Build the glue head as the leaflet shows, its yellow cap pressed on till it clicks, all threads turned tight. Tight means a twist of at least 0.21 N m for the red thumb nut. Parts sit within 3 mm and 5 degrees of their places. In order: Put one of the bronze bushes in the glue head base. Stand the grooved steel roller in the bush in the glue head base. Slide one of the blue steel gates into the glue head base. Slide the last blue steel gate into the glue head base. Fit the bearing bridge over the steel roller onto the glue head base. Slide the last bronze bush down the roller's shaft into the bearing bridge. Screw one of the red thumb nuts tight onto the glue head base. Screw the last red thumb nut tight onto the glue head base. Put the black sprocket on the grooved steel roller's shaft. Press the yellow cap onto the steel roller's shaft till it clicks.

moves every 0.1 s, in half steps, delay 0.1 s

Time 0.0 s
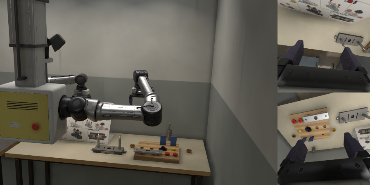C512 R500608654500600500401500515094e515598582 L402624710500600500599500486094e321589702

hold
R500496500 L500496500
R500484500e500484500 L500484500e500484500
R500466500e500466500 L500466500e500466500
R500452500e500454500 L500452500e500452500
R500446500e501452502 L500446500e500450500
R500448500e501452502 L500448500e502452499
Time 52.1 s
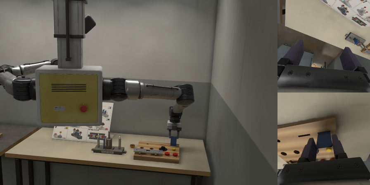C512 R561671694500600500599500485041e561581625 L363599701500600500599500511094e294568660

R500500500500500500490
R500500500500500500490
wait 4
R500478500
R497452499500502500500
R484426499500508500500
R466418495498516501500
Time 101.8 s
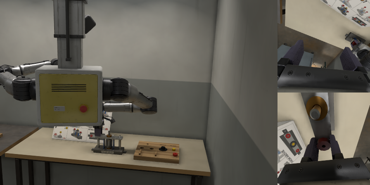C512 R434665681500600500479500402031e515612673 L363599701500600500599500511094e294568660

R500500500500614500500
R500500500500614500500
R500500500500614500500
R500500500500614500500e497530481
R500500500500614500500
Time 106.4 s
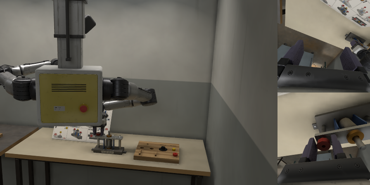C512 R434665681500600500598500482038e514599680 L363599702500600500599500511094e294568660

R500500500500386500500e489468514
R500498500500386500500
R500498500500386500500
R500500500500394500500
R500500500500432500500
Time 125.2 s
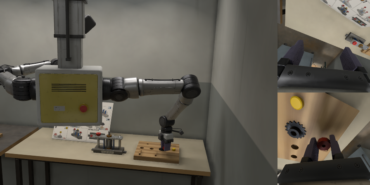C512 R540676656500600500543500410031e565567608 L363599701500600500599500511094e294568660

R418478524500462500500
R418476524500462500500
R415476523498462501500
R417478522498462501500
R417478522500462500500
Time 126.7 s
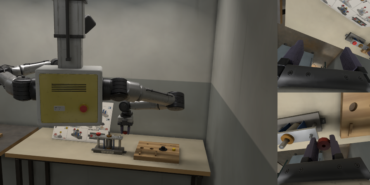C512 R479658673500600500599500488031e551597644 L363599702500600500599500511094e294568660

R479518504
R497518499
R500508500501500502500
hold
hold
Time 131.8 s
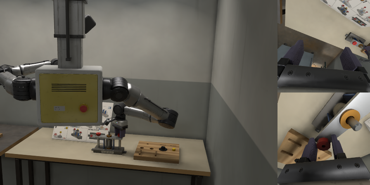C512 R470665676500600500424500565038e542620638 L363599701500600500599500511094e294568660

R500500500500388500500
R500500500500386500500
R500500500500386500500
R500500500500388500500
R500500500500388500500
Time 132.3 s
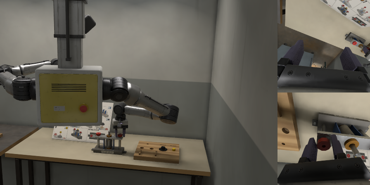C512 R470665676500600500404500471038e544615641 L363599702500600500599500511094e294568660

R500500500500388500500e504476516
R500500500500388500500
R500500500500388500500
R500500500500388500500
R500500500500386500500
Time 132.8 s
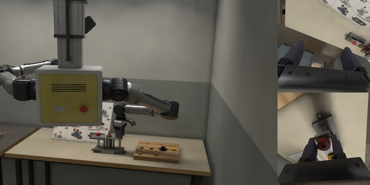C512 R470665676500600500472500404038e545610645 L363599702500600500599500511094e294568660

R500498500500386500500
R500500500500388500500
R500500500500388500500
R501500502502388499500
R500500500500394500500
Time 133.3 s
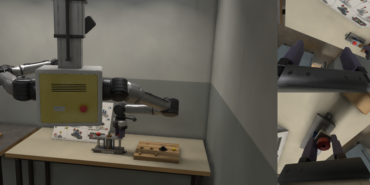C512 R470665676500600500566500425038e545606647 L363599701500600500599500511094e294568660

R500500500500432500500
R500500500500472500500
hold
hold
R500500500500502500482
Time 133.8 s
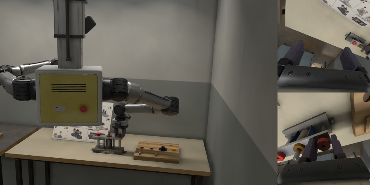C512 R470665676500600500594500466038e546604648 L363599701500600500599500511094e294568660

hold
R500500500500500500500
hold
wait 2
R500500500500508500500
R500500500500544500500
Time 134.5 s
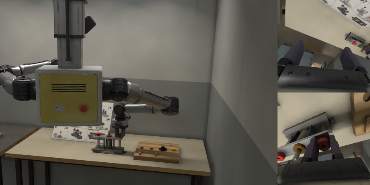C512 R470665676500600500594500466031e545604648 L363599702500600500599500511094e294568660

R500500500500584500500
R500500500500608500500e499510494
R500500500500612500500
R500500500500612500500
R500500500500612500500
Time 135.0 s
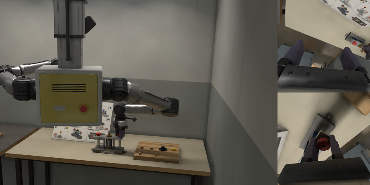C512 R470665676500600500551500414031e545607647 L363599702500600500599500511094e294568660

R500500500500614500500
R500500500500614500500
R500500500500614500500
R500500500500612500500
R500500500500614500500e498512492
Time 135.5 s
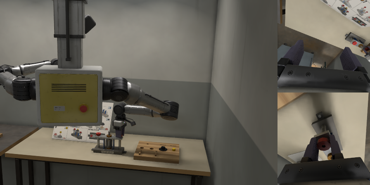C512 R470665676500600500455500411031e545611644 L363599701500600500599500511094e294568660

R500500500500614500500
R500500500500612500500
R500500500500612500500
R500500500500612500500
R500500500500612500500
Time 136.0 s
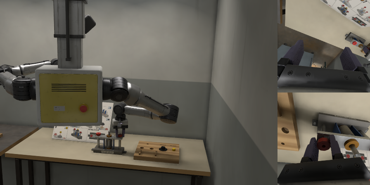C512 R470665676500600500401500490031e544615641 L363599701500600500599500511094e294568660

R500500500500612500500
R500500500500614500500
R500500500500614500500e494520488
R500500500500612500500
R500500500500612500500
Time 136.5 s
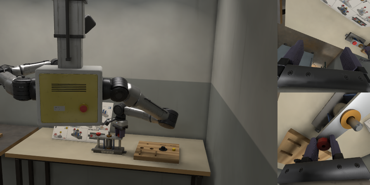C512 R470665676500600500438500578031e542621637 L363599701500600500599500511094e294568660

R500500500500606500500
R500500500500568500500
R500500500500528500500
hold
hold
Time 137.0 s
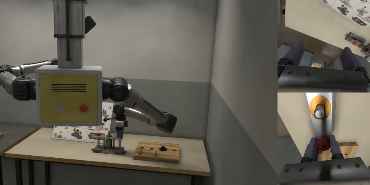C512 R470665676500600500503500600031e540627634 L363599701500600500599500511094e294568660

R500500500500500500510
R500500500500500500507
hold
hold
R500500500500492500500
R500500500500454500500
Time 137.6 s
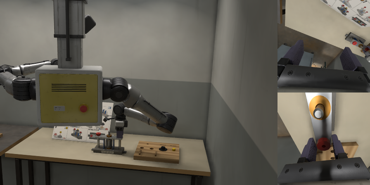C512 R470665676500600500504500600038e540627634 L363599702500600500599500511094e294568660

R500500500500414500500
R500500500500392500500
R500500500500386500500
R500500500500386500500
R500498500500386500500
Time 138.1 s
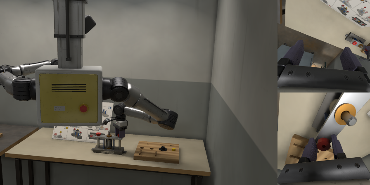C512 R470665676500600500438500579038e542622637 L363599702500600500599500511094e294568660

R500498500500386500500
R500500500500386500500e509472518
R500500500500386500500
R500500500500386500500
R500500500500386500500
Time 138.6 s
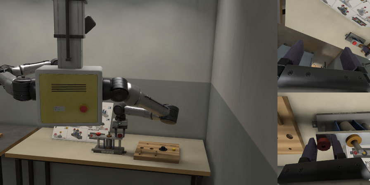C512 R470665676500600500401500490038e544615642 L363599701500600500599500511094e294568660

R500500500500386500500
R501500502500386500500
R500500500500386500500
R500500500500386500500
R500500500500386500500
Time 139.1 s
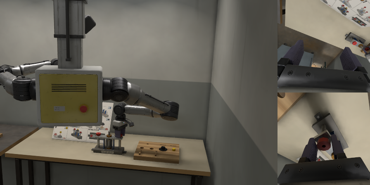C512 R470665676500600500456500410038e545611644 L363599702500600500599500511094e294568660

R500500500500386500500
R500500500500386500500
R500500500500386500500
R500500500500386500500e502480513
R500498500502386499500
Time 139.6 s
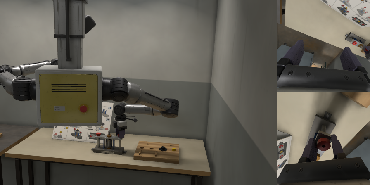C512 R470665676500600500553500415038e545607647 L363599701500600500599500511094e294568660

R500498500500388500500
R500500500500386500500
R500500500500386500500
R500500500500386500500
R500500500500386500500
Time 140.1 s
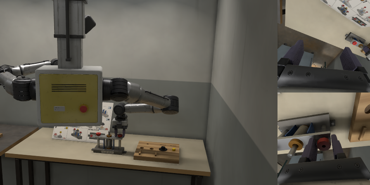C512 R470665676500600500600500500038e546603649 L363599701500600500599500511094e294568660

R500500500500386500500
R500500500500394500500
R500500500500432500500
R500500500501472502500
hold
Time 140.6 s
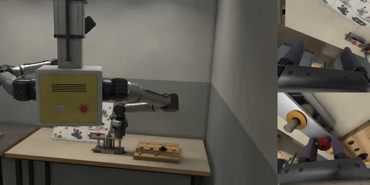C512 R470665676500600500563500578038e545600651 L363599702500600500599500511094e294568660

hold
R500500500500500500482
hold
hold
hold
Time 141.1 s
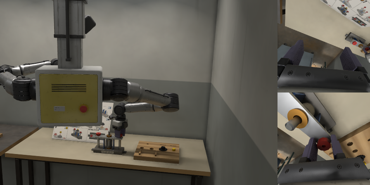C512 R470665676499600501561500579036e546600651 L363599702500600500599500511094e294568660

R500500500500508500500
R500500500500546500500
R500500500500586500500
R500500500500610500500e498508496
R500500500500614500500
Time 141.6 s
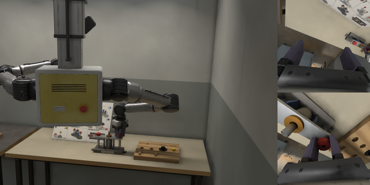C512 R470665676500600501582500557031e546601650 L363599701500600500599500511094e294568660

R500500500498614501500
R500500500498614501500
R500500500498614501500
R500500500500614500500
R500500500500614500500
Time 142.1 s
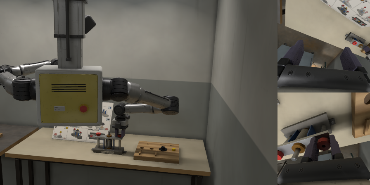C512 R470665676500600500592500462031e546604648 L363599701500600500599500511094e294568660

R500500500500614500500
R500500500500614500500
R500500500500616500500
R500500500500614500500
R500500500500614500500e499510494
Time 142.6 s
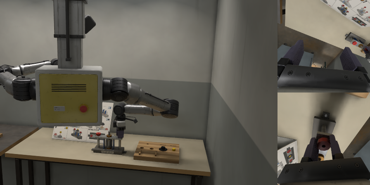C512 R470665676501600500516500401031e545609646 L363599701500600500599500511094e294568660

R500500500500614500500
R500500500500614500500
R500500500500614500500
R500500500500614500500
R500500500500614500500
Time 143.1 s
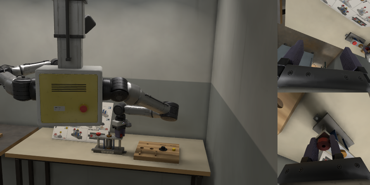C512 R470665676501600500425500434031e544612643 L363599701500600500599500511094e294568660

R500500500500614500500
R500500500500614500500
R500500500500614500500
R500500500500614500500e496516488
R500500500500614500500
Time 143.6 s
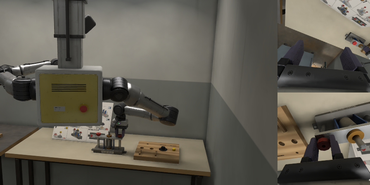C512 R470665676500600500404500528031e543618640 L363599701500600500599500511094e294568660

R500500500500614500500
R500500500500614500500
R500500500500614500500
R500500500500606500500
R500500500500568500500
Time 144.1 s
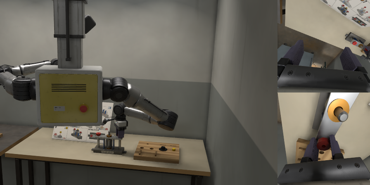C512 R470665676500600500473500596031e541624636 L363599701500600500599500511094e294568660

R500500500500528500500
hold
hold
R500500500500498500510
R500500500500498500507
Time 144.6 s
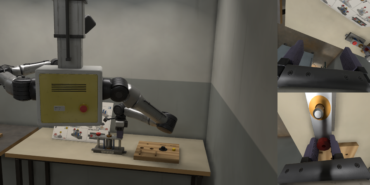C512 R470665676500600500504500600031e540626634 L363599701500600500599500511094e294568660

hold
hold
R500500500500494500500
R500500500500456500500
R500500500500414500500
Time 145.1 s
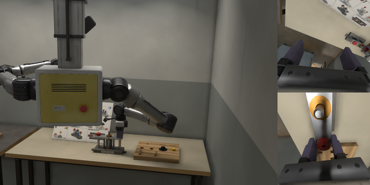C512 R470665676500600500503500600038e540626634 L363599701500600500599500511094e294568660

R500500500500390500500
R500500500500386500500
R500500500500386500500
R500498500500386500500e510470520
R500498500500386500500
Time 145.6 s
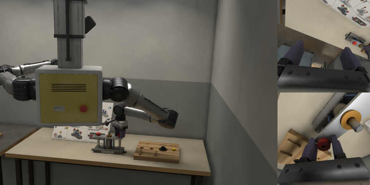C512 R470665676500600500430500572038e542620638 L363599701500600500599500511094e294568660

R500500500500386500500
R500500500500386500500
R500500500500386500500
R500500500500386500500
R500500500500388500500
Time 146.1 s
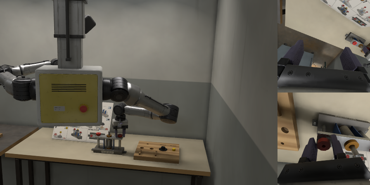C512 R470665676500600500405500469038e544614642 L363599701500600500599500511094e294568660

R500500500500386500500
R500500500500386500500
R501500502500386500500
R500500500500386500500
R500500500500386500500
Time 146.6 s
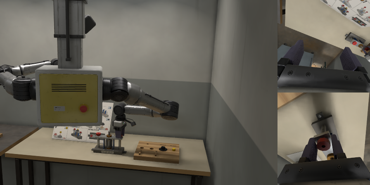C512 R470665676500600500475500403038e545610645 L363599702500600500599500511094e294568660

R500500500500386500500e502478513
R500500500500388500500
R500498500500388500500
R500500500500386500500
R500500500500384500500
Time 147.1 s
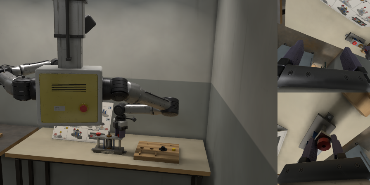C512 R470665676500600500568500427038e545605647 L363599702500600500599500511094e294568660

R500500500500386500500
R500498500500386500500
R500500500500386500500
R500500500500386500500
R500500500500386500500
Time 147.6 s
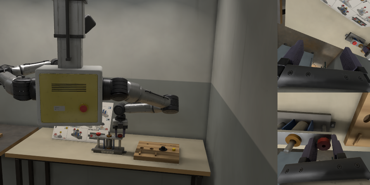C512 R470665676500600500600500510038e545602650 L363599701500600500599500511094e294568660

R500500500500394500500
R500500500500432500500
R500500500501472502500
hold
hold
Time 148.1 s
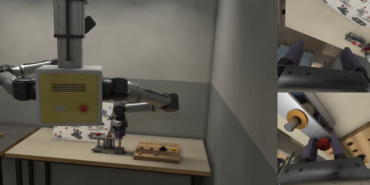C512 R470665676500600500561500579038e545600651 L363599702500600500599500511094e294568660

R500500500500502500482
hold
hold
hold
hold
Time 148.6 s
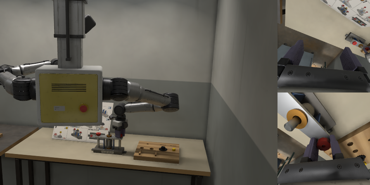C512 R470665676499600500562500579031e546600651 L363599702500600500599500511094e294568660

hold
R500500500500506500500
R500500500500544500500
R500500500500586500500
R500500500500610500500e499506498
R500500500500612500500
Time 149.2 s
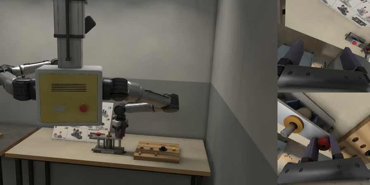C512 R470665676500600501582500557031e546601650 L363599701500600500599500511094e294568660

R500500500500614500500
R500500500498614501500
R500500500498614501500
R500500500500614500500
R500500500500614500500
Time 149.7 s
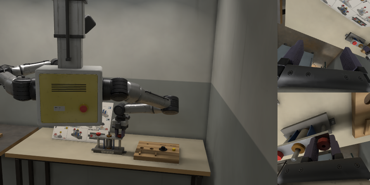C512 R470665676500600501592500461031e545604648 L363599701500600500599500511094e294568660

R500500500500614500500
R500500500500614500500
R500500500500614500500
R500500500500614500500
R500500500500614500500
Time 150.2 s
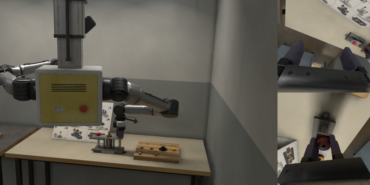C512 R470665676501600500526500404031e545608646 L363599701500600500599500511094e294568660

R500500500500614500500
R500500500500614500500e500512491
R500500500500614500500
R500500500500614500500
R500500500500614500500
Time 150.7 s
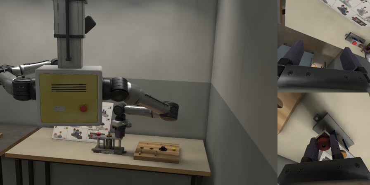C512 R470665676501600500425500434031e544612643 L363599702500600500599500511094e294568660

R500500500500614500500
R500500500500614500500
R500500500500614500500
R500500500500614500500e496518488
R500500500500614500500
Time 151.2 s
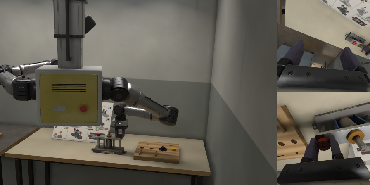C512 R470665676500600500404500528031e543618640 L363599701500600500599500511094e294568660

R500500500500614500500
R500500500500614500500
R500500500500614500500
R500500500500606500500
R500500500500568500500
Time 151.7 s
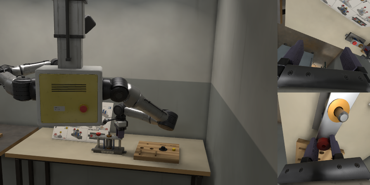C512 R470665676500600500473500596031e541624636 L363599701500600500599500511094e294568660

R500500500500528500500
hold
hold
R500500500500500500510
R500500500500500500507
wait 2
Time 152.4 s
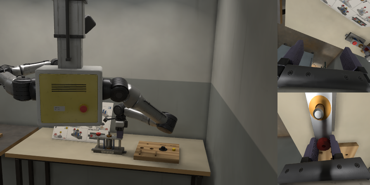C512 R470665676500600500503500600031e540627634 L363599701500600500599500511094e294568660

hold
hold
R500500500500492500500
R500500500500456500500
R500500500500414500500e511472517
